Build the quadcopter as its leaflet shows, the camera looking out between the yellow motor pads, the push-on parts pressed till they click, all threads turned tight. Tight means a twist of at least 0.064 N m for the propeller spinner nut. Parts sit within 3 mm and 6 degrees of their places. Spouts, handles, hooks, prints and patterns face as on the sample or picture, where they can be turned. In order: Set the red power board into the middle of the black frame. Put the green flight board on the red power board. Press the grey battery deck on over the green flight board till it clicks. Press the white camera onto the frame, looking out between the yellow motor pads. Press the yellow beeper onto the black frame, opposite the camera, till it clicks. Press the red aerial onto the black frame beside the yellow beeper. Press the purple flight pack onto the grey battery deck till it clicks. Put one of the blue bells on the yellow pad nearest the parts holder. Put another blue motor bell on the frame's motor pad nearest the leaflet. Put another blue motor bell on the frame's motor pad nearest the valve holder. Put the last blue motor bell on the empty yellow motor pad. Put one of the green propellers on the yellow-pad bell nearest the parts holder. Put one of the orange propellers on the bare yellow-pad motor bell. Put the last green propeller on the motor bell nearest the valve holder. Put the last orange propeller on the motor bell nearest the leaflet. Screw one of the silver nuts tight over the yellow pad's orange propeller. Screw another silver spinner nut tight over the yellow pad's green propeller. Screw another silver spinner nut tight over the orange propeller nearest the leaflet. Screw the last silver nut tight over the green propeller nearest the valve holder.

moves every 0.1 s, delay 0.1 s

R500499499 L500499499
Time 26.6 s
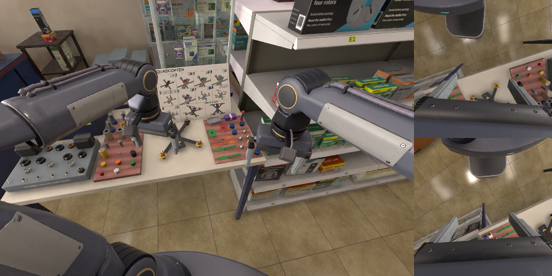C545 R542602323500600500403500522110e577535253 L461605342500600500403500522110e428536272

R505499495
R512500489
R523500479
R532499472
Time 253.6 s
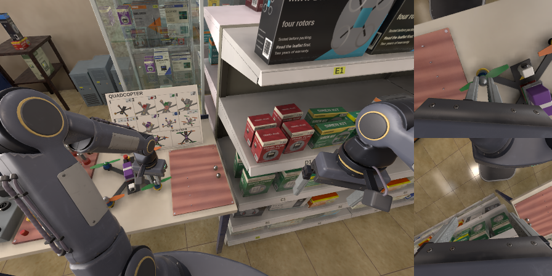C545 R568602301500600500403500522110e582538224 L447663347500600500405500532018e429544300

L500499499501554500500
L500500499501554500500
L500499499500554500500
L500499499500554500500
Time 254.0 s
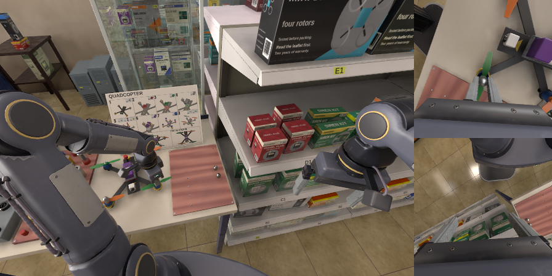C545 R568602301500600500403500522110e582538224 L447663347500600500465500594018e425545300

L500499499501553500500
L500499499501547500500e490505500
L500499499500537500500
L500499500500528500500
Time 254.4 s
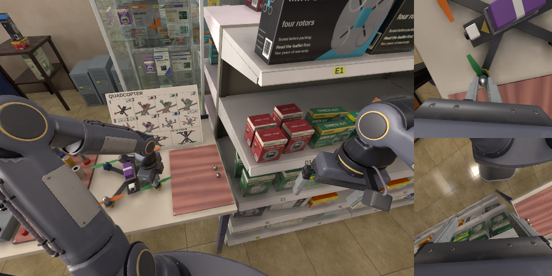C545 R568602301500600500403500522110e582538224 L447663347500600500525500597018e421547300

L500499500501522500500
L499499500501516500500
L499499499501511500500
hold
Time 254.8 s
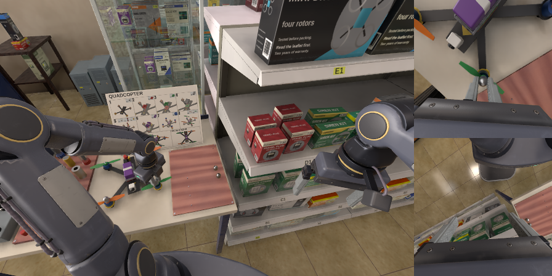C545 R568602301500600500403500522110e582538224 L447663347500600500552500585018e420548299

L500499499500502500500
hold
hold
L500499499500501501510
hold
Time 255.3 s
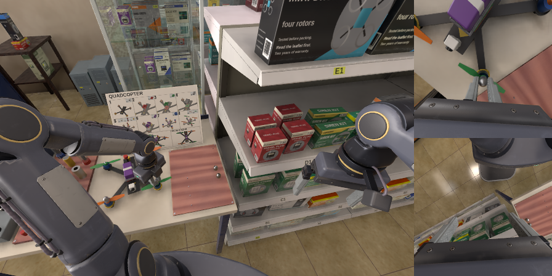C545 R568602301500600500403500522110e582538224 L447663347500600500554500584018e420548299

hold
hold
hold
hold
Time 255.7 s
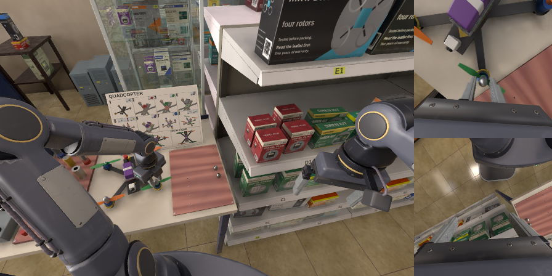C545 R568602301500600500403500522110e582538224 L447663347500600500555500584028e420548300

hold
hold
L501489499
L504479500500499500503
L512475502500494500500
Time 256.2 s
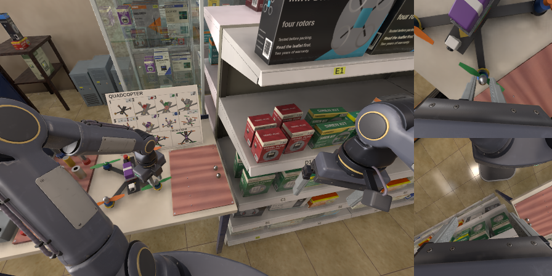C545 R568602301500600500403500522110e582538224 L448658347500600500555500584028e421546297

L523479504500489500500
L537486507500484500500
L549494509500482500500
L558501512500482500500
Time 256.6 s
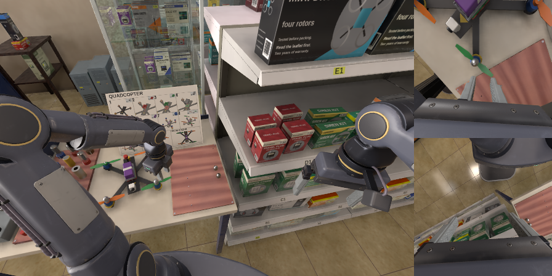C545 R568602301500600500403500522110e582538225 L462652350500600500536500593031e426546301

L561506513500482500500
L565509513500482499500
L565511512501482499500
L561513512501482500500
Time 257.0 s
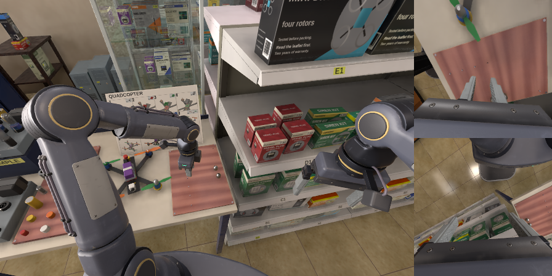C545 R568602301500600500403500522110e582538224 L489656356500600500511500599031e440551316

L558515512500482500500
L547516510500484499500
L536517507501487499500
L520514503501491499500
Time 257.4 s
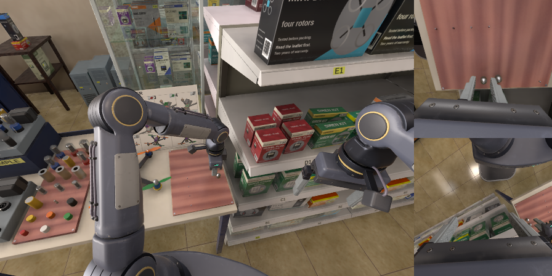C545 R568602301500600500403500522110e582538224 L509663360499600500488500599031e456558326

L509511501500495499500
L502506500
hold
L499499500501500500500
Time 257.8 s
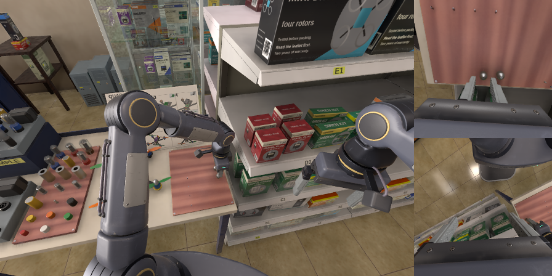C545 R568602301500600500403500522110e582538224 L512666361500600500483500599031e459561327

hold
L499499499
L500500499
L500506499
L499513499
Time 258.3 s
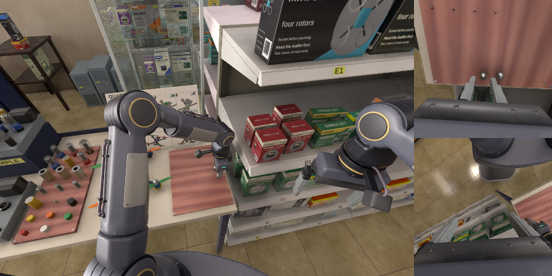C545 R568602301500600500403500522110e582538224 L512667361500600500483500599031e459561328

L499515499
L499513499
L499509499
L499507499
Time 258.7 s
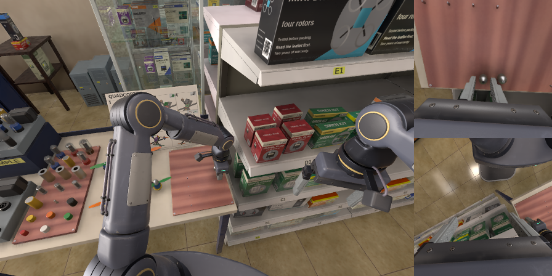C545 R568602301500600500403500522110e582538224 L512673361500600500483500599031e461563330

hold
hold
hold
L500499499500500500469
hold
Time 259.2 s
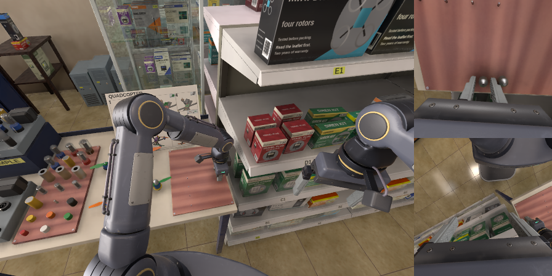C545 R568602301500600500403500522110e582538224 L512674361500600500483500599031e461564330

hold
hold
hold
hold
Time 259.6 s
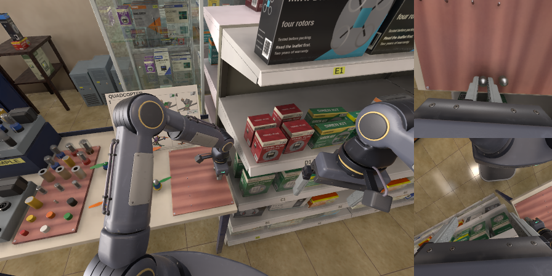C545 R568602301500600500403500522110e582538224 L512674361500600500483500599018e461564330

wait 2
L498489500500499500500
L494478501500497500500
L485472504500489500500e483487490
L473474508500479500500
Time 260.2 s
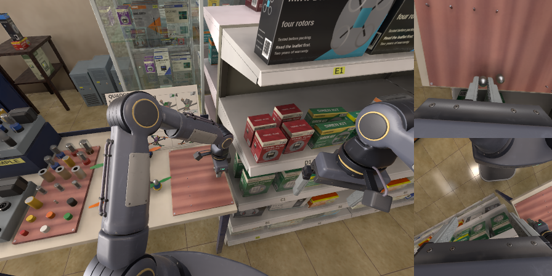C545 R568602301500600500403500522110e582538224 L509667362500600500477500597018e457560327

L460476514500471500500
L451480517500468500500
L446487518500469500500
L442490519500468500500
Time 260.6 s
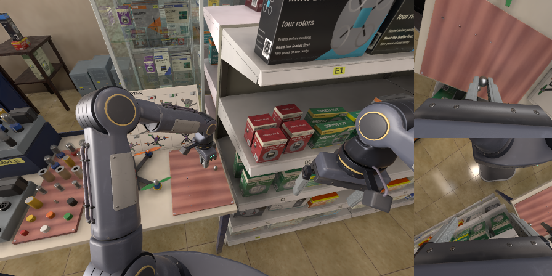C545 R568602301500600500403500522110e582538224 L490659369500600500438500578018e447554321

L441492520500467500500
L441493520500467500500
L442494519500468500500
L442494519500468500500
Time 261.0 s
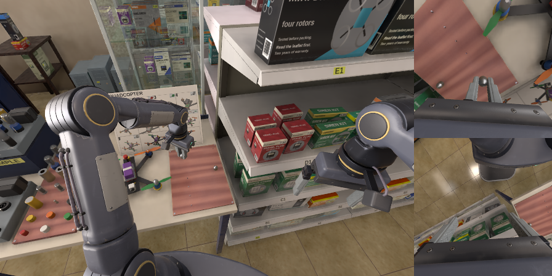C545 R568602301500600500403500522110e582538224 L466656377500600500409500540018e439553318

L443493519500468500500
L442494520500468501500
L446498519500472501500
L450501517501476500500
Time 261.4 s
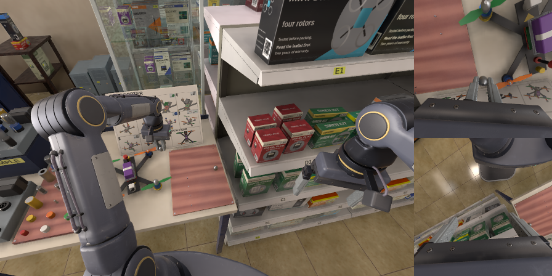C545 R568602301500600500403500522110e582538224 L442654386500600500400500496018e433555319

L459506513501482500500
L470510509500488500500
L483511505500494501500
L494509502
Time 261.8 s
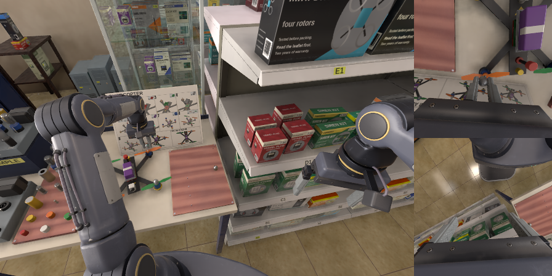C545 R568602301500600500403500522110e582538224 L428658390500600500403500476018e430560322

L500505500
hold
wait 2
L500500499
L500503499
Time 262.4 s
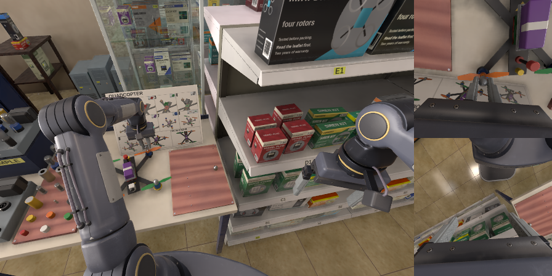C545 R568602301500600500403500522110e582538224 L428659390500600500403500477018e430561323

L500504498
L500504498
L500504499
L501505499
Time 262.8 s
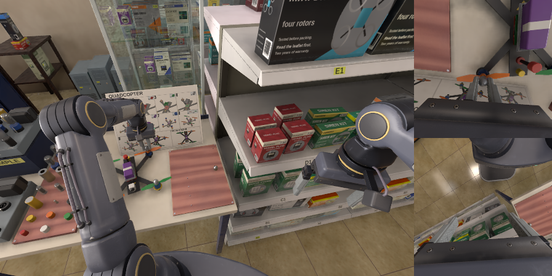C545 R568602301500600500403500522110e582538224 L428661390500600500403500477018e430562323

L501503499
L500501499
hold
hold
L500500499500521500500
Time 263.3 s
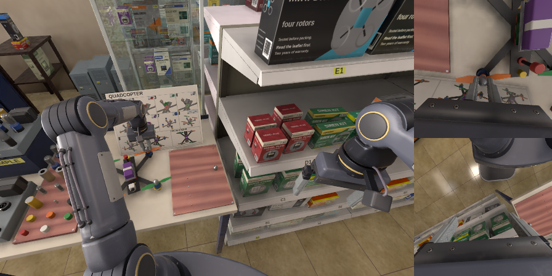C545 R568602301500600500403500522110e582538224 L428662390500600500403500477018e430562324

L500500499500542500500
L500500499500552500500
L500500499500554500500
L500500499500553500500e484507498
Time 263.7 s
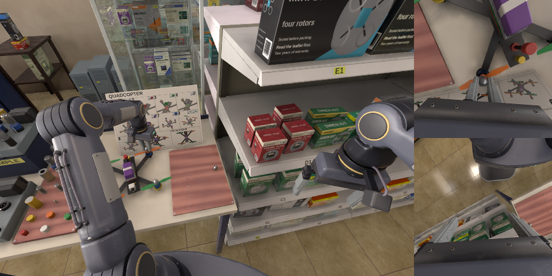C545 R568602301500600500403500522110e582538224 L428662390500600500406500533018e426563323

L500500499500554500500
L500500499500553500500
L500500499500553500500
L500500499500552500500
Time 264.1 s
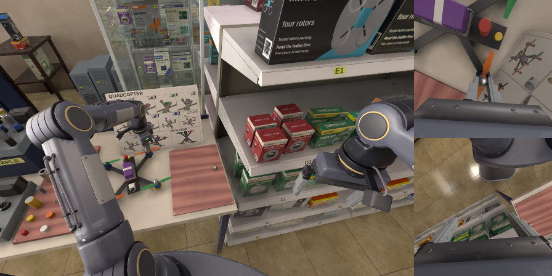C545 R568602301500600500403500522110e582538224 L428662390500600500456500590018e420566322

L499500499500552500500
L499500500500553500500
L499500500500553500500
L500500500500553500500
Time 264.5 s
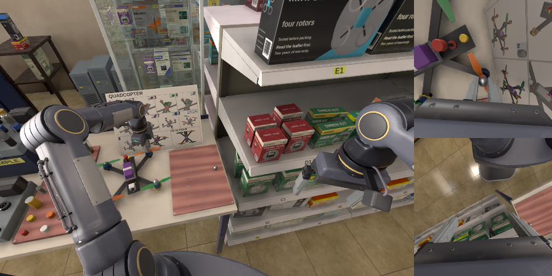C545 R568602301500600500403500522110e582538224 L428662390500600500530500595018e416568321

L500500500500553500500
L500500500500552500500
L500500500500550500510
L500500500501531500507
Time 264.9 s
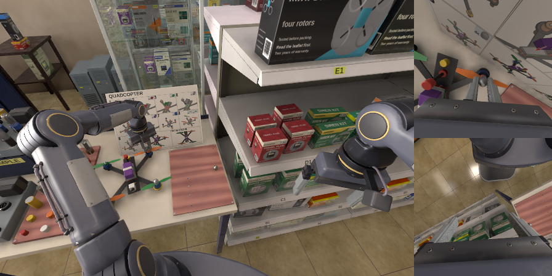C545 R568602301500600500403500522110e582538224 L428662390500600500588500547018e412571321

L500500500501511500500
L500500500500502500500
hold
hold
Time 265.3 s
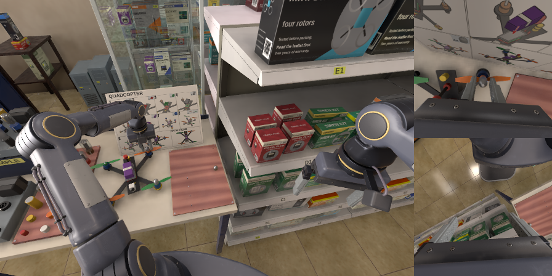C545 R568602301500600500403500522110e582538224 L428663390500600500595500530025e412571321

hold
hold
L500499499500477500500
L500499499500454500500
L501499499500445500500
